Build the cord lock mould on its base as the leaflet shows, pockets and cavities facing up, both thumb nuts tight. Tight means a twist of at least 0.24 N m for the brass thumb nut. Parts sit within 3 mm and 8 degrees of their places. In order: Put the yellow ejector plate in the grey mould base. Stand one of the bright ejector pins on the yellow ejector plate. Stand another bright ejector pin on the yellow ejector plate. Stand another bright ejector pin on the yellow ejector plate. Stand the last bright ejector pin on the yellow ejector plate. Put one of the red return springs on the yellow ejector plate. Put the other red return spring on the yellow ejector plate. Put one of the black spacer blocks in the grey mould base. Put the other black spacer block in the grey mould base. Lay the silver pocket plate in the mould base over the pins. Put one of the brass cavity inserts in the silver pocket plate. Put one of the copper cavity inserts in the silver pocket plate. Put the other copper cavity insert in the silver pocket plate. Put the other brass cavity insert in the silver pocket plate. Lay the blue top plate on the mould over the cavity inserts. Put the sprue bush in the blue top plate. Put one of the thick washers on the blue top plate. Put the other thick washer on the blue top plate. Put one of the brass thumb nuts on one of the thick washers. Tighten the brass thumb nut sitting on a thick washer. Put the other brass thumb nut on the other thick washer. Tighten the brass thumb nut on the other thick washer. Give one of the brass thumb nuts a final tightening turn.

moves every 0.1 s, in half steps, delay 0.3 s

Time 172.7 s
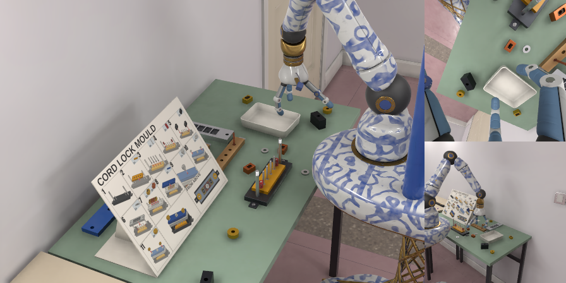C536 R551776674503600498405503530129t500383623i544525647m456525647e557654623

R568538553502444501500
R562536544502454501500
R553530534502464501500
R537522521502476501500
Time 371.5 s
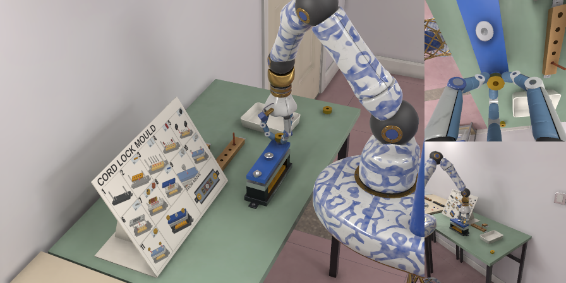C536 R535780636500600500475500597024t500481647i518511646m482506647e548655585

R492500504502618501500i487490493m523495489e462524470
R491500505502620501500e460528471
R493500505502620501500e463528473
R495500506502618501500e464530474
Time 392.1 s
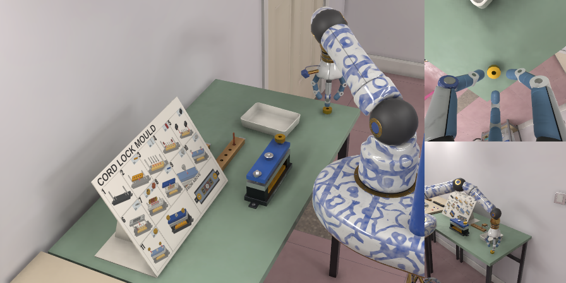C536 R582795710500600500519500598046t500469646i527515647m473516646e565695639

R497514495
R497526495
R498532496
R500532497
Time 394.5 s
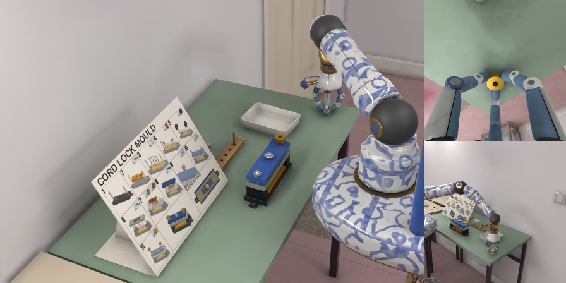C536 R581804709500600500519500598028t500478647i518510648m480511647e565700641

Rt500509496m514492494
Rm513493494
hold
hold
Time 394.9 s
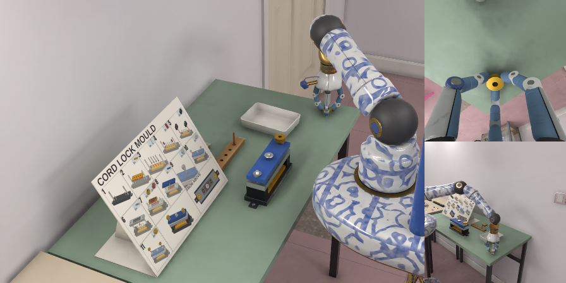C536 R581805709500600500519500598025t500479646i517509646m481511646e565700641

R498494499500492500500i487494494
R497488495500484500500
R492480484500474500500
R485472473501462498500
R475462457500450500500t500509496i486494493m514493493
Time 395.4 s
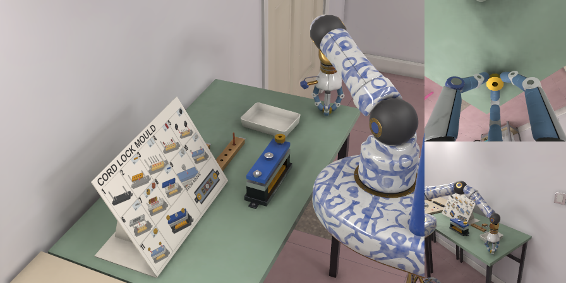C536 R581804709500600500517500598025t500479646i517509646m481511646e565700641

R467454446500442500500t500511495i484493492m515492492
R462452435500438500500t500512495i483492491m517491492
R460454431498436499500t500513494i482492490m518490491
R459456429498436499500
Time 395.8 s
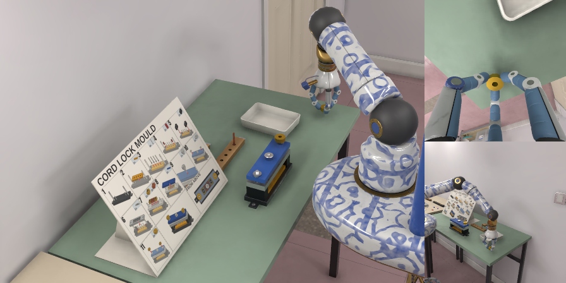C536 R577797702500600500485500599025t500479646i517509646m481511646e563686634

R457458428498436499500t500512495e489438446
R457460425498436499500
R457462425498436499500
R457464425498436499500
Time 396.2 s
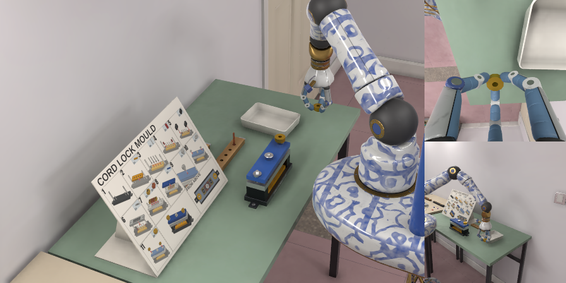C536 R568788687500600501441499581024t500480645i517509646m481511646e561671623

R456468427498436499500
R454472426498434499500
R455472424497434500500
R455474424497432500500
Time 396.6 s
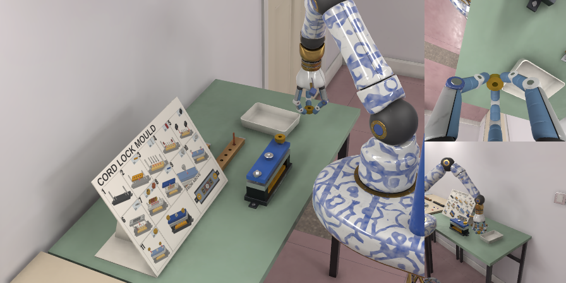C536 R559780671500600501411500545024t500480646i517509646m481511646e562659611

R457478425498432499500
R456480427498434499500
R454482426498432499500
R457484425500432500500
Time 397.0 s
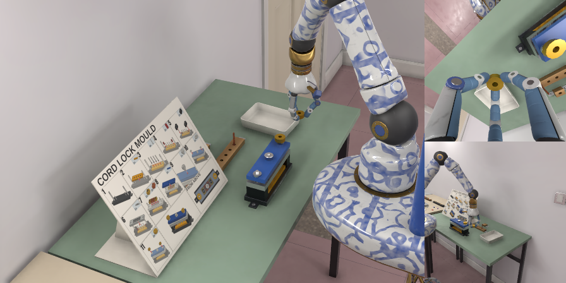C536 R550775657500600501400500502024t500480646i517509646m481511646e564653603

R457486425499432502500i482493491
R457488425497430500500
R457490428498430499500
R455492428500430500500
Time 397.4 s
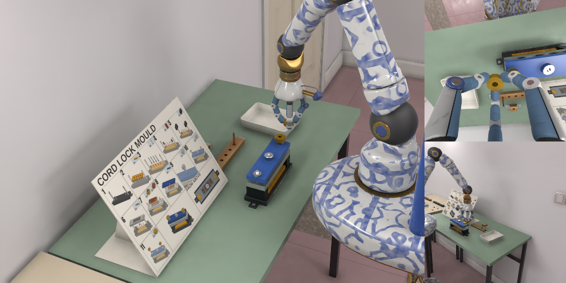C536 R541771642500600501412501453024t500480646i517509646m481511646e567648594

R457496428500430500500
R459498429500430500500
R459502429498430499500
R459504429497432500500
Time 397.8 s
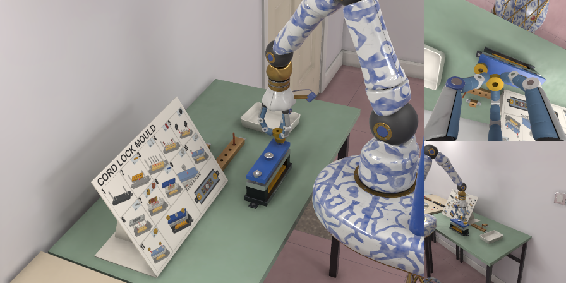C536 R531769626500600501447501415024t500480646i516509646m481511646e568645587

R461506433499436502500
R466506443499446502500
R473508453500458500500e483504489
R480506467500472500500e485504490
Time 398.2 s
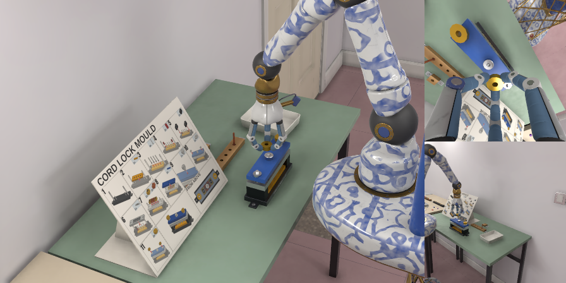C536 R521770609500600500503500400024t500480646i516509646m481511646e566645583

R488502480499484502500e492504497
R495500491
hold
R500500500500500500500
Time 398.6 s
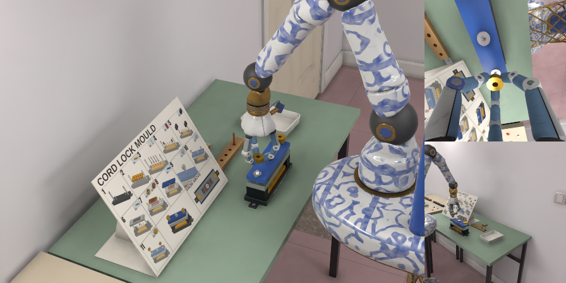C536 R516771600500600501529501404024t500480646i516509646m481511646e564645581

hold
hold
R500498500
hold
Ri482494491m519490490
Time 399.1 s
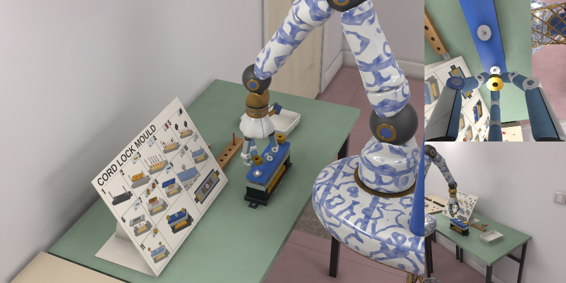C536 R515771599500600500532500405024t500480646i516509646m481511646e564646581

R500500500
R500508503
R502518504
R503520502500500497500
R502520501
R502516501
